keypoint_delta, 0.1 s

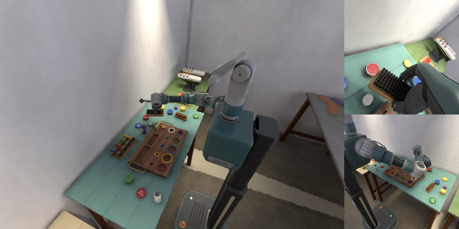R -105 828 1008, 0 100 0, -4 0 100, 41, tips 15 18 124, 24 74 126, 6 74 125, -10 41 57, -21 40 52. Base. Camera 1754, 2 64 76, 100 -3 0

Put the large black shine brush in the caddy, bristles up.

R492494453509499514496500483t502522495i499488498m500489497r499501499l500501499 B500500500
